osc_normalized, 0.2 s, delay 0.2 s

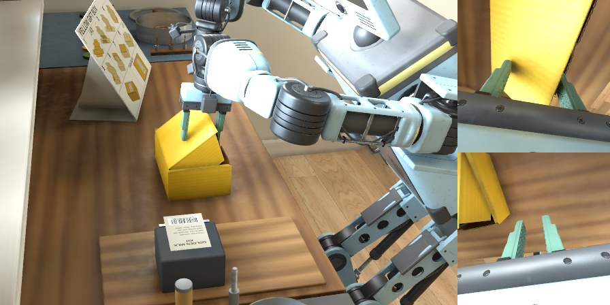R 497 -221 149, 13 7 -99, 3 -100 -7, 27. L 540 16 127, 13 0 -99, -99 -1 -13, 67. Base. Camera 768 1348 823, -19 -86 -48, -98 20 2

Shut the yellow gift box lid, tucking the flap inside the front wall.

[0.002, 0.001, 0.001, 0.004, 0.007, 0.003, 0.56, -0.016, 0.001, -0.020, -0.003, 0.045, 0.005, -0.31, 0.000, 0.000, 0.000]
